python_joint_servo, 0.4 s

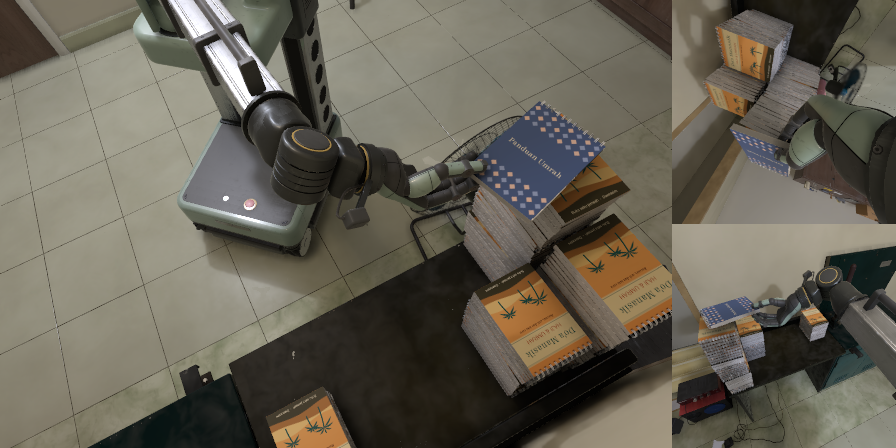R joints -47 100 193 173 59 -80 111, 470 749 396, -46 87 16, -13 11 -99, 6, tips 15 37 124, 20 57 125, 4 57 125, -12 53 122. Torso joints 532. Camera 831 727 902, -41 -23 -88, -31 94 -10
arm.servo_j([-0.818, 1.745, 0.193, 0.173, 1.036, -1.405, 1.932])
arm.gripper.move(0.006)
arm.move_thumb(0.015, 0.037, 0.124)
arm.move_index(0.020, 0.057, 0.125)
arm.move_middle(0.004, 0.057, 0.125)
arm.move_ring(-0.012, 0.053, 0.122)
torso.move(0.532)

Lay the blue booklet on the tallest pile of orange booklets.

arm.servo_j([-0.846, 1.740, 0.196, 0.176, 1.038, -1.381, 1.938])
arm.gripper.move(0.000)
arm.move_thumb(0.016, 0.062, 0.113)
arm.move_index(0.020, 0.042, 0.118)
arm.move_middle(0.005, 0.050, 0.121)
